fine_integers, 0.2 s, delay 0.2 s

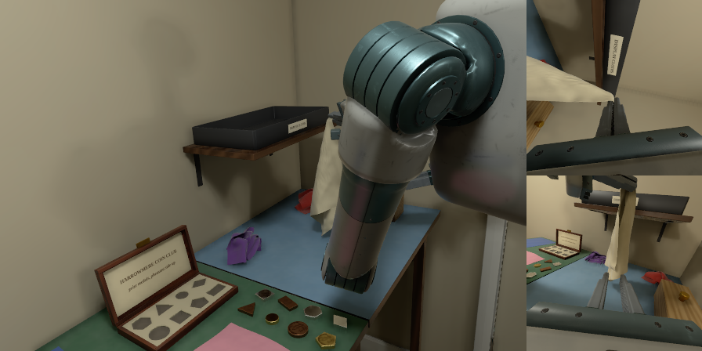R 526 -236 187, 68 69 -26, 71 -70 0, 26. L 653 -125 400, 96 -26 -3, 12 32 94, 2. Base. Camera -258 605 589, 85 -44 -30, -48 -87 -8
52576,-23609,18719,-20082,-8364,-15441,2592,65290,-12495,40026,11223,12165,7405,223,0,0,0

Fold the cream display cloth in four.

54600,-23098,17734,-18736,-9364,-14885,2292,65283,-12488,40034,11221,12162,7406,538,11,1,3
